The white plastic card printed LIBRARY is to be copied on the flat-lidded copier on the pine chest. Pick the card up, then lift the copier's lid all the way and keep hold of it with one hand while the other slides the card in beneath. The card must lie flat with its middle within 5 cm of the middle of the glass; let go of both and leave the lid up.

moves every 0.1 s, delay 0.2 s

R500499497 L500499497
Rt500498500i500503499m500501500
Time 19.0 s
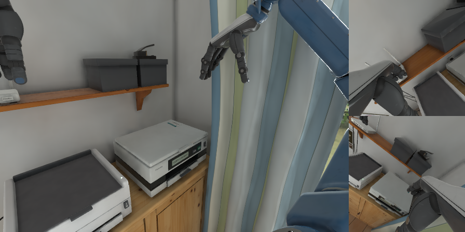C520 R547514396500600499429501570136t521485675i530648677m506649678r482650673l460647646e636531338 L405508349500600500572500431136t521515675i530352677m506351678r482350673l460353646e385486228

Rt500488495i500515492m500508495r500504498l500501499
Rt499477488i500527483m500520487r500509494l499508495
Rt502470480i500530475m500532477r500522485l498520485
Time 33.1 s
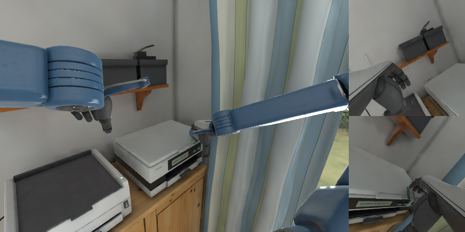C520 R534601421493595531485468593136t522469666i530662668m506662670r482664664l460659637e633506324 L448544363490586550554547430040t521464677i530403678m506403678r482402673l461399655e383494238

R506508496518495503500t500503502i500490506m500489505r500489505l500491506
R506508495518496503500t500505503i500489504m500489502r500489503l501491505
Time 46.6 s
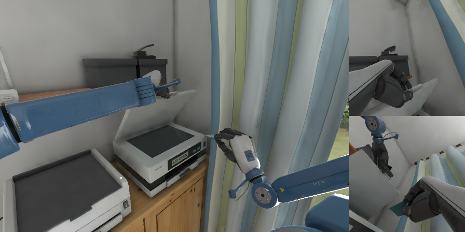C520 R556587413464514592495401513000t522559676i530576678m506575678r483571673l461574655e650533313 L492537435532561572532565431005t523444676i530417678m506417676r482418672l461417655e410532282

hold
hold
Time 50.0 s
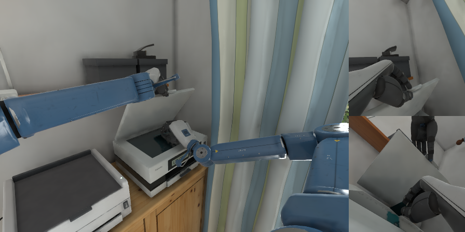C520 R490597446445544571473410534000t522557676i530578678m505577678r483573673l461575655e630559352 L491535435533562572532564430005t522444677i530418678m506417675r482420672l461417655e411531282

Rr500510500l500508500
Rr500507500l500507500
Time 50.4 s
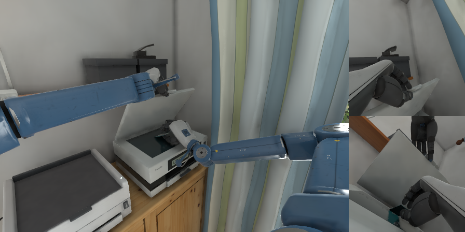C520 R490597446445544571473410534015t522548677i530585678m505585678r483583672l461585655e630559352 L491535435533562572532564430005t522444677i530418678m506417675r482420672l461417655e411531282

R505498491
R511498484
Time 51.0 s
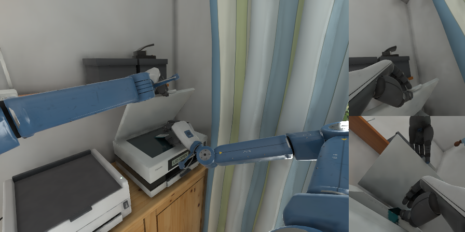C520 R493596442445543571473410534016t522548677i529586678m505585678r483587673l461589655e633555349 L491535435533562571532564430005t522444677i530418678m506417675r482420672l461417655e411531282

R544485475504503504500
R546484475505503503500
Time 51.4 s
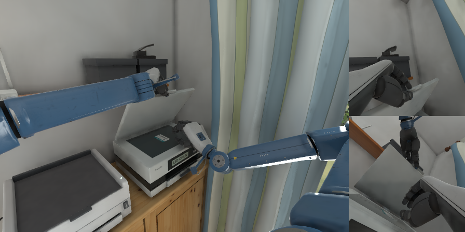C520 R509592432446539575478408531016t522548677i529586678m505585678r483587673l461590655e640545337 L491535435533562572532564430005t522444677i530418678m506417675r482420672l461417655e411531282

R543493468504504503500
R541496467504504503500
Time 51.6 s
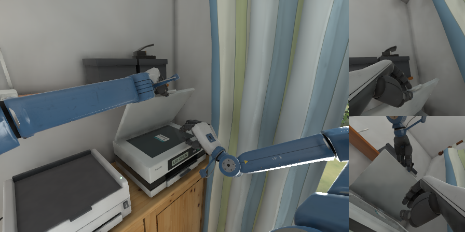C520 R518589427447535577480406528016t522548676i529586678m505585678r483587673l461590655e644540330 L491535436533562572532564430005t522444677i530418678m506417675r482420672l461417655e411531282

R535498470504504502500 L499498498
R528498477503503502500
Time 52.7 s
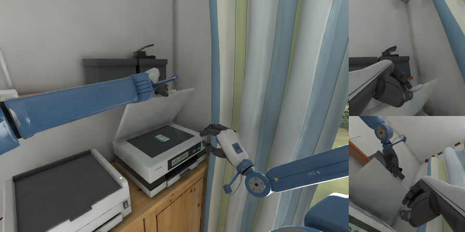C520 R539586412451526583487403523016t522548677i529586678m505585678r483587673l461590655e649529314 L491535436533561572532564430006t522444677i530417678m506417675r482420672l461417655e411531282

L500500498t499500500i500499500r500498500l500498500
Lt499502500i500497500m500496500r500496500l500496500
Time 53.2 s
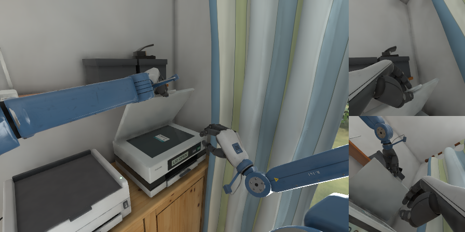C520 R539586412451526583487404523016t522548677i529586678m505585678r483587673l461590655e649529314 L491535436533561572532564430010t522447677i530415678m506415675r482418672l461415655e411531282

Lt499512500i500494500m500491501l500492500
R500498497501500500500 Lt500502501m500496501r500496500
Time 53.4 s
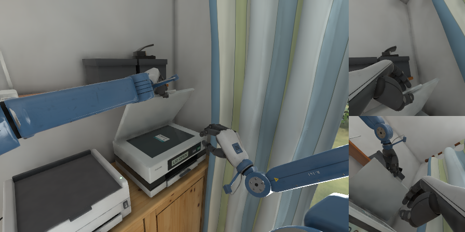C520 R539586412451526583487404523016t522548677i529586678m505585678r483587673l461590655e649529314 L491536436533562572532564430024t522454676i530410678m506407676r482411672l461408655e411531282

L501497496m500501501
L504490493t501497500m500502500r500499500
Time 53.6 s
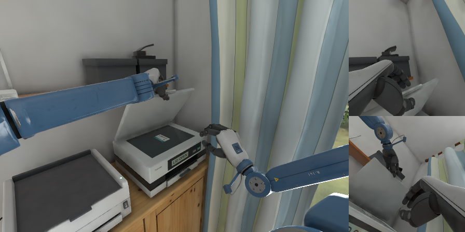C520 R539587412451526583487404523016t522548677i529586678m505585678r483587673l461590655e649529313 L491536436533562572532564430041t521465676i530405678m506400677r482406673l461403655e411531282

L508483489m500503500e509488500
L509478486e510477496
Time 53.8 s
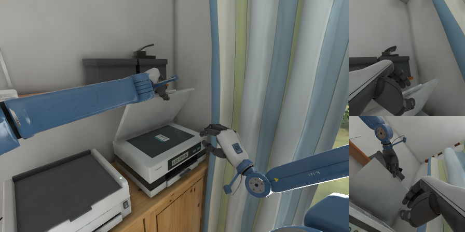C520 R539586412451526583487403522016t522548677i529586678m505585678r483587673l461590655e649530313 L491536436533562572532564430043t521465677i530404678m506398678r482404673l461401655e411531282

L508478482m500503500e509470493
L500479475e497474488
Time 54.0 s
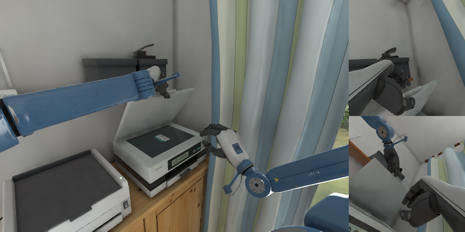C520 R539586412451526583487403522016t522548677i529586678m505585678r483587673l461590655e649530313 L492533434533561572532564430040t521463677i530404678m506401678r482403673l461400655e411529281

L491481467e485481485
L484484466e480488484
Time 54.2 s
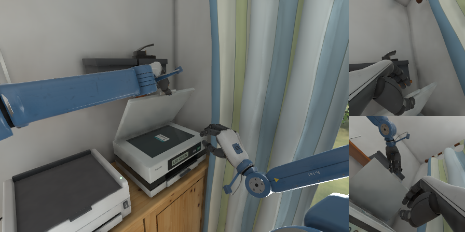C520 R539586412451526583487403522016t522548677i529586678m505585678r483587673l461590655e649530313 L494528432533561572532564430039t521463676i530404678m506402678r482403673l461400655e412523279

L484488470e483491486
L490493482
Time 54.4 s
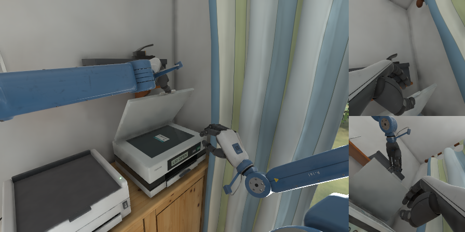C520 R539587412451526583487403522016t522548677i529586678m505585678r483587673l461590655e648530314 L492525426533561572532565431038t521463676i530404678m506403678r482403673l461400655e407518276

hold
hold
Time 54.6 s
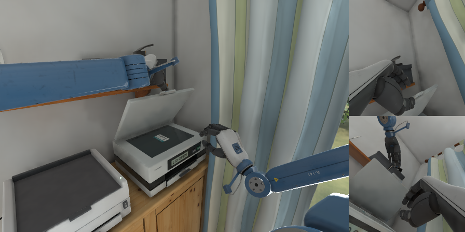C520 R539586412451526583487403522016t522548677i529586678m505585678r483587673l461590655e649530314 L490522420533561572533565431038t521463676i530404678m506403678r482403673l461400655e402516272

hold
L501499498
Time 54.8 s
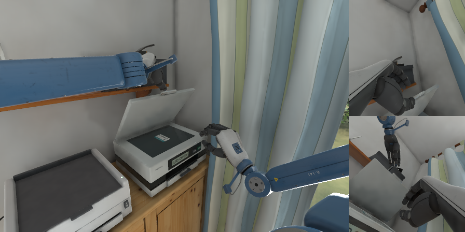C520 R539586412451526583487403522016t522548677i529586678m505585678r483587673l461590655e650530314 L489521419533561572532565431038t521463676i530404678m506403678r482403673l461400655e402515272

hold
L497497494
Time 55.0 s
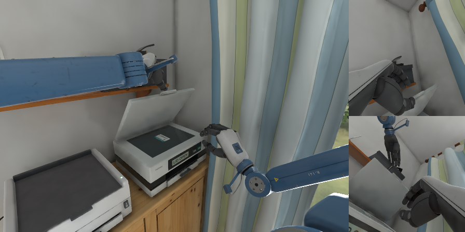C520 R539586413451526583487403522016t522548677i529586678m505585678r483587673l461590655e649530314 L489521419533561572532564430038t521463676i530404678m506403678r482403673l461400655e403515271

L497497493
R499498497
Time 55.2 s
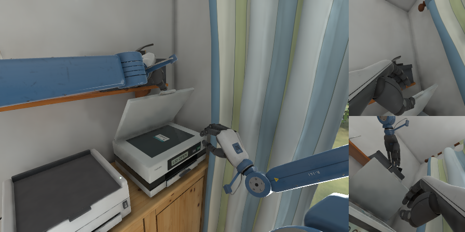C520 R539586412451526583487403522016t522548677i529586678m505585678r483587673l461590655e649529313 L489521419533562572532564430038t521463676i530404678m506403678r482403673l461400655e401515270

hold
hold
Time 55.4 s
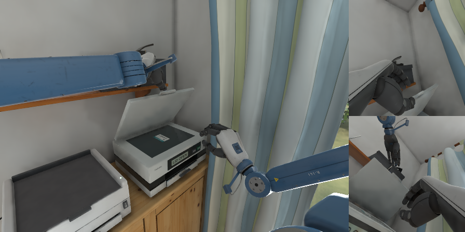C520 R539586412451526583487403522016t522548677i529586678m505585678r483587673l461590655e649530313 L489521418533561572532564430038t521463676i530404678m506403678r482403673l461400655e401515270

L501499499
hold
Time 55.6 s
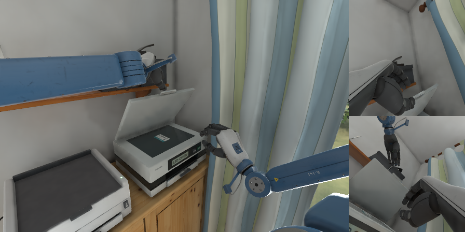C520 R539586412451526583487403522016t522548677i529586678m505585678r483587673l461590655e649530314 L489521418533561572532564430038t521463676i530404678m506403678r482403673l461400655e401515271

hold
hold
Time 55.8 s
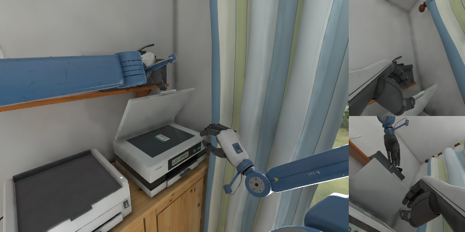C520 R539586413451526583487403522016t522548677i529586678m505585678r483587673l461590655e649530314 L489521418533562572532564430038t521463676i530404678m506403678r482403673l461400655e401515271

L499498496
hold
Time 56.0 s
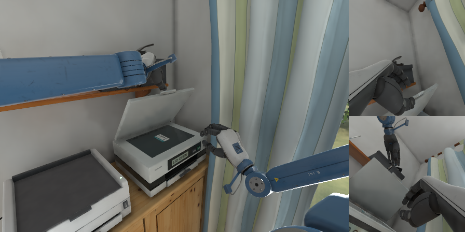C520 R539586412451526583487403522016t522548677i529586678m505585678r483587673l461590655e649529313 L489521418533562572532564430038t521463676i530404678m506403678r482403673l461400655e401515270

hold
hold
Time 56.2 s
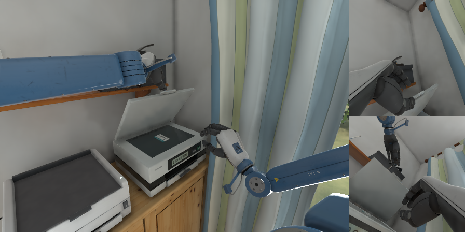C520 R539586412451526583487403522016t522548677i529586678m505585678r483587673l461590655e649529313 L489521418533562572532564430038t521463676i530404678m506403678r482403673l461400655e401515270

hold
hold
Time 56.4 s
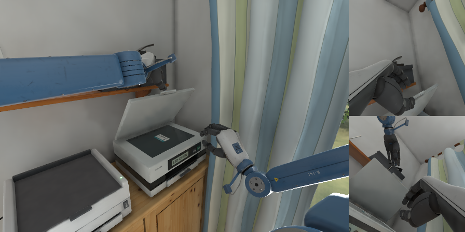C520 R539586412451526583487403522016t522548677i529586678m505585678r483587673l461590655e649530314 L489521418533561572532564430038t521463676i530404678m506403678r482403673l461400655e401515271

hold
hold
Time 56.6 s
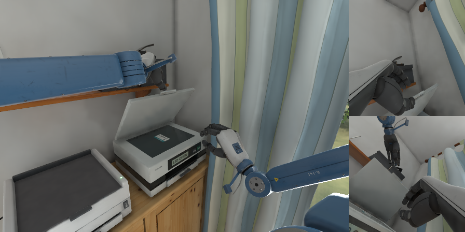C520 R539586412451526583487403522016t522548677i529586678m505585678r483587673l461590655e649529314 L489521418533562572532564430038t521463676i530404678m506403678r482403673l461400655e401515271

hold
hold
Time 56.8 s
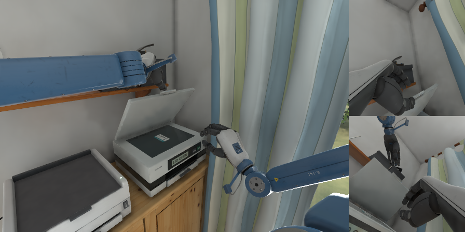C520 R539586412451526583487403522016t522548677i529586678m505585678r483587673l461590655e649529314 L489521418533562572532564430038t521463676i530404678m506403678r482403673l461400655e401515270

done
